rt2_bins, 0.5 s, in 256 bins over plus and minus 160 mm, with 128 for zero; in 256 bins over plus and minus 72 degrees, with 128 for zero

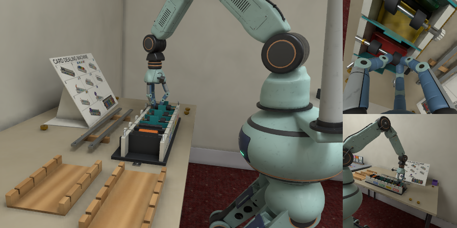R 408 -241 92, -6 1 -100, 100 -2 -6, 12, tips 0 -25 146, 7 4 148, -7 4 148. Base. Camera 222 853 368, 10 -96 -28, -99 -12 7

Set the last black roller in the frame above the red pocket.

0 128 129 121 128 128 128 228 128 115 132 141 135 138 114 136 137 128 128 128
